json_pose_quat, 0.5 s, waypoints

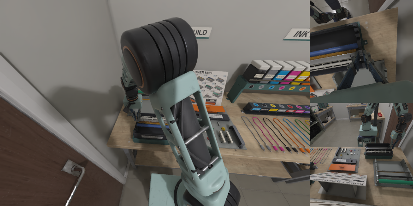R 410 295 1006, 0 -1 -100, -7 100 -1, 15. Base. Camera 1 142 1561, 71 6 -70, 8 -100 0
{"arm": {"position": [0.410, 0.295, 1.006], "rotation": [0.002, -0.033, 0.999, -0.003], "gripper": 0.015}, "base": [0.000, 0.000, 0.000]}

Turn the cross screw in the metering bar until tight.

{"arm": {"position": [0.410, 0.295, 1.024], "rotation": [0.001, -0.551, 0.835, -0.003]}}
